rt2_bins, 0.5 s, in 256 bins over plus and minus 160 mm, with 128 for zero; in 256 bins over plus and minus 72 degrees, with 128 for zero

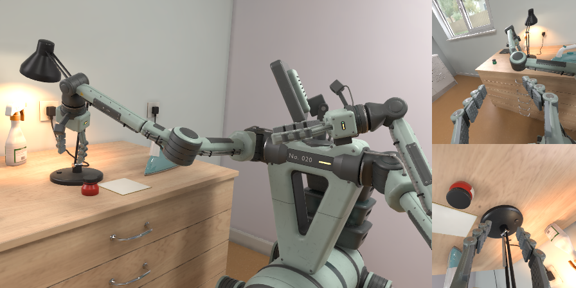R 504 -611 911, -23 -41 -88, 37 -88 32, 59. L 388 27 1061, 43 -85 -30, -89 -46 2, 82. Camera 1156 415 1197, -79 -58 -19, -60 80 8

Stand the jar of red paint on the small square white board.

0 128 164 129 144 104 76 114 145 88 108 128 128 122 75
